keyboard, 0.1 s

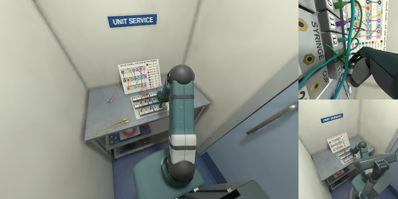R 134 694 687, 45 78 43, -62 -7 78, 1, tips 17 36 106, 18 58 109, 6 45 63. Base. Head -19 47. Camera 740, 0 73 68, 100 0 0

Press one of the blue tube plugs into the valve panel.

> f2 x1
